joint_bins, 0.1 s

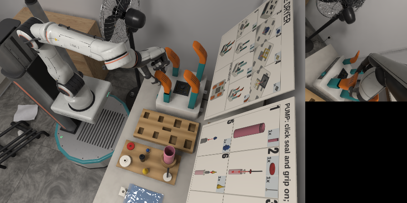R joints 10 -8 96 -112 -87 92, 565 62 235, 50 -2 -87, 3 100 0, 28, tips 21 33 176, 21 100 178, 9 64 89, -14 61 80, -31 59 73. Torso joints 280. Base. Camera 731 -470 979, -19 46 -87, 95 30 -4

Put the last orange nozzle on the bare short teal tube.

128 128 129 128 129 127 24 128 128 128 128 128 128 128 128 128 128 128 128 128 128 128 128 128 128 128
